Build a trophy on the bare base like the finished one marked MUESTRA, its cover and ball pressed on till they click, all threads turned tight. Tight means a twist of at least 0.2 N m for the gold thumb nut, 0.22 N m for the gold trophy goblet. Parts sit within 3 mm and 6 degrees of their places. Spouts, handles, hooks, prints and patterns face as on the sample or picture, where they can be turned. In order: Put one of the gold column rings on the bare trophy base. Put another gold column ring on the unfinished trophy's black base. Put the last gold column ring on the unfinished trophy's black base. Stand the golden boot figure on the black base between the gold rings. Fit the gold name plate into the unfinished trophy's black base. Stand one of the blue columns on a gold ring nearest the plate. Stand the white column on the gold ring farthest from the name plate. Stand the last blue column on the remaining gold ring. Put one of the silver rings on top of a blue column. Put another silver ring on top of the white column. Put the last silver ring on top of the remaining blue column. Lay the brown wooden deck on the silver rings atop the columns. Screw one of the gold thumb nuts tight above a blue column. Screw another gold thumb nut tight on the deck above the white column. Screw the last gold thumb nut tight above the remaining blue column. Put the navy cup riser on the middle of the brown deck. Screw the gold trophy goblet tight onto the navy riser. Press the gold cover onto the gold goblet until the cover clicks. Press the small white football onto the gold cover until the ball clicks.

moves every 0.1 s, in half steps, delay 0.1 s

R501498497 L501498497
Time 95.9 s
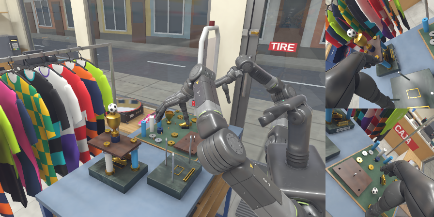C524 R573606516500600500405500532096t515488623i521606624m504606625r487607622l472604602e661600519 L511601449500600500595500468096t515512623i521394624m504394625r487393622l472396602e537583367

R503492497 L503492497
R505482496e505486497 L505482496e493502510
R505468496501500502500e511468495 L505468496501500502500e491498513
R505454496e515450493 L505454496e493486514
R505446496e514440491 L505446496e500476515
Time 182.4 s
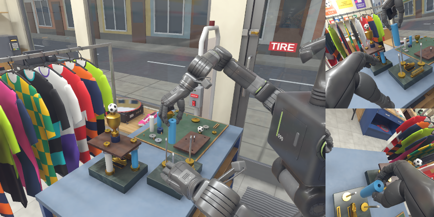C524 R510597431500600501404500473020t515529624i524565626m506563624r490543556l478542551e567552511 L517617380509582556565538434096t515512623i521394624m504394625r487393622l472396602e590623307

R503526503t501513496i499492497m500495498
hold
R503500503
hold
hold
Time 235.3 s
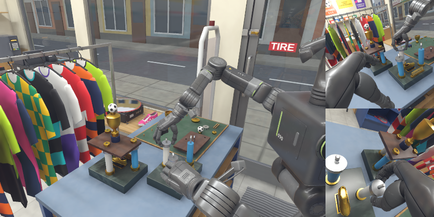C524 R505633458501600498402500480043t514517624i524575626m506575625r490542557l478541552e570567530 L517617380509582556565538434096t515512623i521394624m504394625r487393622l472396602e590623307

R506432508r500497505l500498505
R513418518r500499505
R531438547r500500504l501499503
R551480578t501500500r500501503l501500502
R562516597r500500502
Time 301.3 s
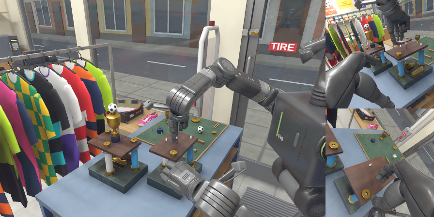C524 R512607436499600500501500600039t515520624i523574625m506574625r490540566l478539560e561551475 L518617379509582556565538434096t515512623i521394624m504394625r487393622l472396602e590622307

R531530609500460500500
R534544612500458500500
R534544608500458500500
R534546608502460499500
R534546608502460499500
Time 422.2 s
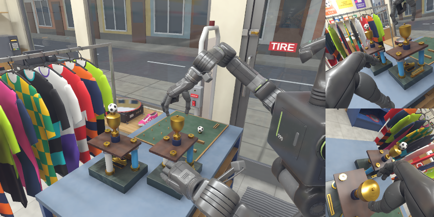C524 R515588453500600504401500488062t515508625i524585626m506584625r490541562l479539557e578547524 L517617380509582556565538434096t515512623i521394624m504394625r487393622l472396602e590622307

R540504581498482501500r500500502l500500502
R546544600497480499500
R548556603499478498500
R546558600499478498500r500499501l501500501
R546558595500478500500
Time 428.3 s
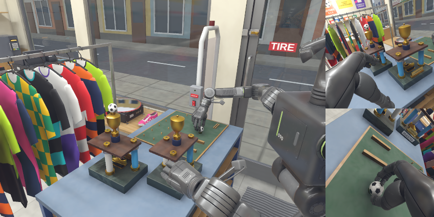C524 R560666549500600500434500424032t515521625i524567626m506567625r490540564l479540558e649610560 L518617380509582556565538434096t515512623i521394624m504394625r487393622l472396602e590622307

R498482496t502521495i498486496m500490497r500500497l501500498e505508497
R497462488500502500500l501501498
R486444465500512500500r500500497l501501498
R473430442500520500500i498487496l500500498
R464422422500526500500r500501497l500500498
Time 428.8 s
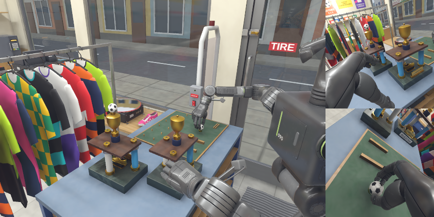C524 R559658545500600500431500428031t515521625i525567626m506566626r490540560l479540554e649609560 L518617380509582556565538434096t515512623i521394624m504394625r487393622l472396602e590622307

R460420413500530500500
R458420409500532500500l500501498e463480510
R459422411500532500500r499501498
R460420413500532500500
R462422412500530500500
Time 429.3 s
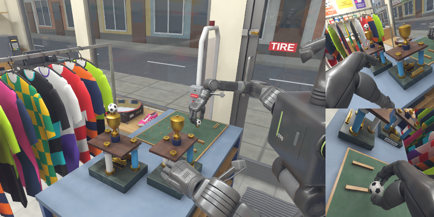C524 R549640525500600501415500447031t515521625i525567626m506566626r490541557l479541551e639602563 L518617380509582556565538434096t515512623i521394624m504394625r487393622l472396602e590622307

R462422412498532501500r500502499l500501499
R460420413498532501500
R459420411498532501500
R460422413500530500500
R461420410500532500500e398404470
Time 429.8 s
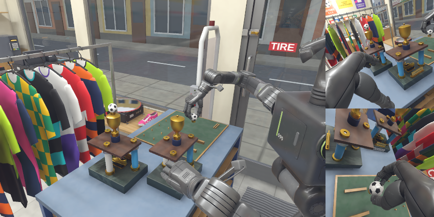C524 R539621504500600500405500470031t515521625i525567626m506566626r490543555l478542550e617586562 L518617380509582556565538434096t515512623i521394624m504394625r487393622l472396602e590622307

R462418412498532501500
R462418412498532501500
R462422412498532501500
R462420412500532500500
R462420412500532500500e425404409
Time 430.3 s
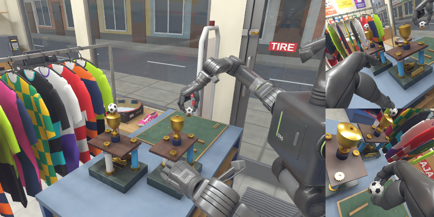C524 R529602483500600500400500496031t515521625i525567626m506566626r490543555l478542550e594562548 L517617380509582556565538434096t515512623i521394624m504394625r487393622l472396602e590622307

R462420412500530500500t503522494m500491496e435410402
R462420412501530502500e442416394
R462422414501530502500e450428391
R464428417500530500500e458438390
R467456425498528501500
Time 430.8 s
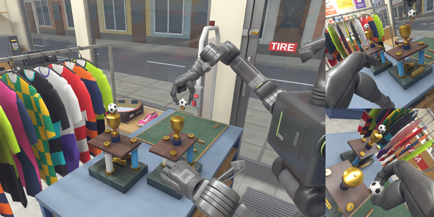C524 R520583461500600500402500522031t516521625i525566626m506566625r490543555l478542550e581543523 L517617380509582556565538434096t515512623i521394624m504394625r487393622l472396602e590622307

R474494439498522501500
R487524466501514502500
R497534488
R503524503
hold
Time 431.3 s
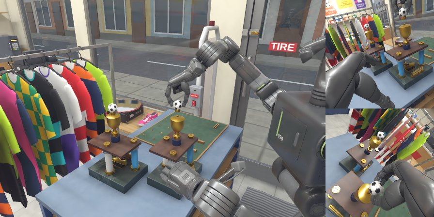C524 R515584450500600501406500535031t516521625i525566626m506566625r490543555l478542550e575541513 L517617380509582556565538434096t515512623i521394624m504394625r487393622l472396602e590622307

hold
hold
hold
R501498502
hold
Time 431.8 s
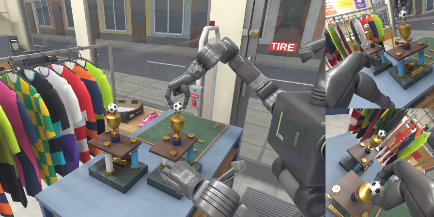C524 R515585451500600500406500535031t516521625i525566626m506566625r490543555l478542550e575541513 L517617380509582556565538434096t515512623i521394624m504394625r487393622l472396602e590622307

R503498507
hold
hold
hold
R502506504497504497500
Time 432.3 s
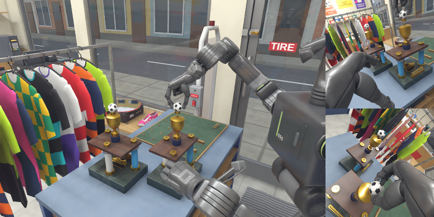C524 R515585451500600500406500535031t516521625i525566626m506566625r490543555l478542550e576542513 L517617380509582556565538434096t515512623i521394624m504394625r487393622l472396602e590622307

R503512505496508495500
R503516505t504522495
R502512504499504498500
R503510501
R503508501
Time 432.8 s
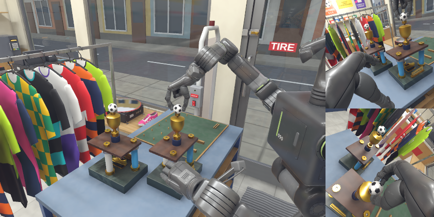C524 R515588452502600498408502539031t517520625i525567626m506566625r490543555l478542550e575543513 L517617380509582556565538434096t515512623i521394624m504394625r487393622l472396602e590622307

hold
hold
Rt501522495
hold
hold
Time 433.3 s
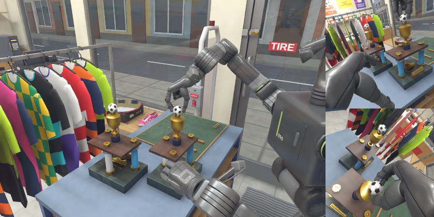C524 R515589451502600498408503539031t517520625i525566626m506566625r490543555l478542550e574543513 L517617380509582556565538434096t515512623i521394624m504394625r487393622l472396602e590622307

hold
R503498503
R505498502
hold
hold
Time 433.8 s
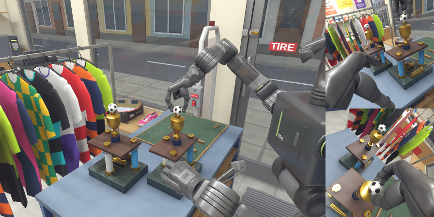C524 R515589452502600498408502539031t516520625i525566626m506566625r490543555l478542550e574543513 L517617380509582556565538434096t515512623i521394624m504394625r487393622l472396602e590622307

hold
Rt501511498i499494499m500496499
Rt499500500i500499500m500499500
Rt500499500i500501500m500501500
R503496501t500499500i500501500m500501500
R503486501501500502500t500498500i500502500m500502500
R504472498t500497500i500502500m500502500e509486491
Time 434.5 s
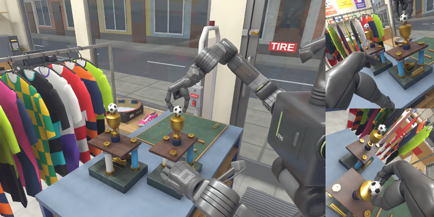C524 R515589451502600498408502539035t516518625i525569626m507568625r490543555l478542550e575543513 L517617380509582556565538434096t515512623i521394624m504394625r487393622l472396602e590622307

R504464498502500504500t500497500i500503500m500503500
R502464499t500501500i499505500m500504500r500499502l500499501
R503476501t500503500i499503499r500498506l501498505
Rt499504500m500502500r500498504l500498504
Rr500497504l501499505
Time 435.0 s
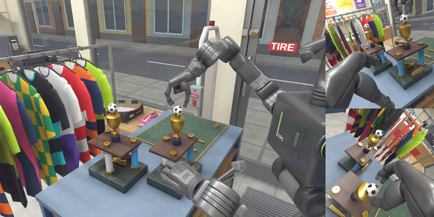C524 R515582451500600499408501539040t516518625i524573626m507573625r490541559l478540554e576540512 L517617380509582556565538434096t515512623i521394624m504394625r487393622l472396602e590622307

Rr500498504l500499504
Rl501499504
Rt500507500i500494500m500494500r500501504
Rt500512500i500489500m500488500
R502498504t500509500i500491500m500492500
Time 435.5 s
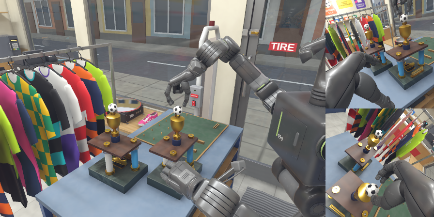C524 R515582451500600499408501539031t515524625i524570625m507569626r490540565l479539559e576540512 L517617380509582556565538434096t515512623i521394624m504394625r487393622l472396602e590622307

Rt501514496i499494498m499494497r500500499l500500499
Rt500502500i500498500m500497500r499500500l500500501
Rt500508498i499496499m500496499r500500499l500501500
R503500503t502520492i498489497m500489496r500501498l500501498
R503506503t500498500i500501500m500501500r500500501l501500500
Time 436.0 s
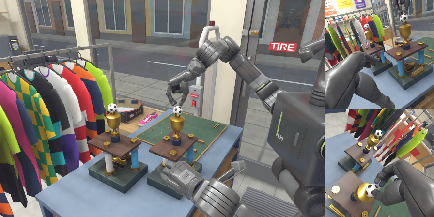C524 R515582451500600499408501539007t515538623i523560624m506559624r490540565l479539559e576540512 L517617380509582556565538434096t515512623i521394624m504394625r487393622l472396602e590622307

R503510501t499490503i501503502m500504502l500499501
R501514502t499488504l500500501
R501514502
R503514503
R503518503502500499500t500498501
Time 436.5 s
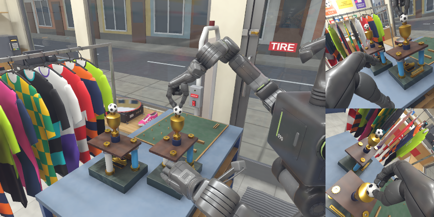C524 R515584451500600499408500539012t515534624i524561626m506561625r490540566l478539559e576541512 L517617380509582556565538434096t515512623i521394624m504394625r487393622l472396602e590622307

R503524503
R501528502
R499530503m500498500
R499524503t500497501
R500512504m500496500
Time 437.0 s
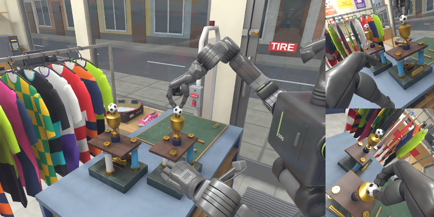C524 R516585451499600500408499539013t515534624i524561626m506564626r490540566l478539559e575541512 L518617380509582556565538434096t515512623i521394624m504394625r487393622l472396602e590622307

R499498503
R501484502t500497501m500495499
R503480503t500497501e509488496
R505482502m500499500
Rt500501500m500502500
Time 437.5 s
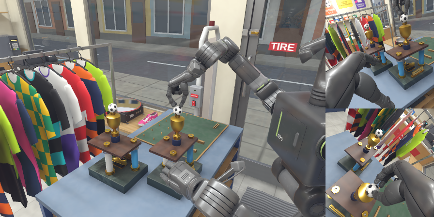C524 R515582451501600500408500539014t515531625i524561626m506559625r490540566l478539559e576540511 L517617380509582556565538434096t515512623i521394624m504394625r487393622l472396602e590622307

hold
hold
hold
hold
R503484503t500496500i500505500m500505500
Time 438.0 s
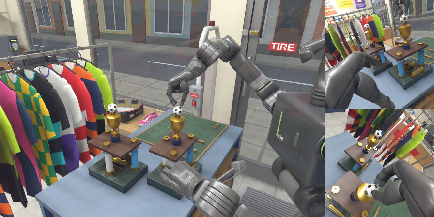C524 R515582451500600500408500539014t515532625i524561626m506561625r490540566l478539559e576540511 L517617380509582556565538434096t515512623i521394624m504394625r487393622l472396602e590622307

R509468505t500490500i500510500m500510500
R529454506t500485500i500515500m500515500
R555454510t500483499i500517500m500517500
R584470514t500483499i500517500m500517500
R603486518t500487500i500513500m500512500e545484541
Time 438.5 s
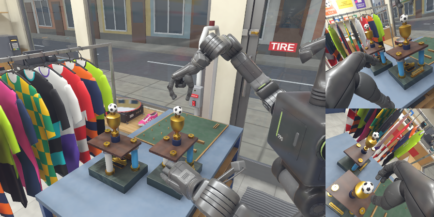C524 R522574452500600500408500539050t515515625i524580626m506580625r490540566l478539559e581537514 L517617380509582556565538434096t515512623i521394624m504394625r487393622l472396602e590622307

R610500519t500492500m500507500e548486542
R610502519e549486539
R602502517
R593500516
R572500513
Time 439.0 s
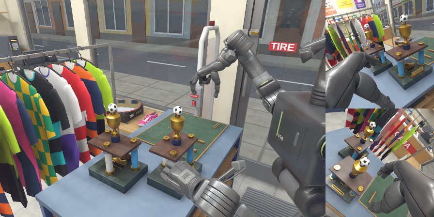C524 R547574456500600500408500539070t515504624i524589626m507589625r490540566l478539559e592534523 L517617380509582556565538434096t515512623i521394624m504394625r487393622l472396602e590622307

R550502508
R524500504
R510500502
hold
hold
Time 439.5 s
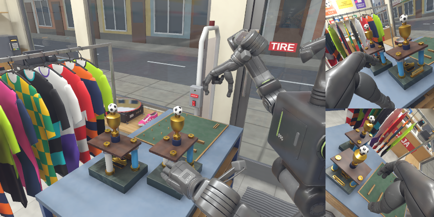C524 R556574457500600500408500539070t515504624i524589626m507589625r490540566l478539559e595533525 L518617380509582556565538434096t515512623i521394624m504394625r487393622l472396602e590622307

hold
hold
hold
hold
hold
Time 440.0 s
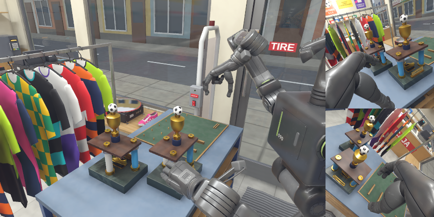C524 R556574457500600500408500539070t515504624i524589626m507589625r490540566l478539559e595533525 L517617380509582556565538434096t515512623i521394624m504394625r487393622l472396602e590622307

hold
hold
hold
hold
hold
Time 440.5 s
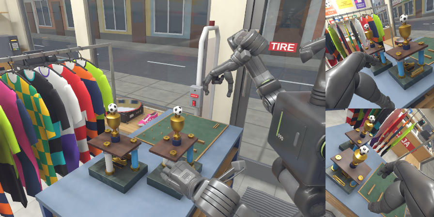C524 R556574457500600500408500539070t515504624i524589626m507589625r490540566l478539559e595533525 L517617380509582556565538434096t515512623i521394624m504394625r487393622l472396602e590622307

done
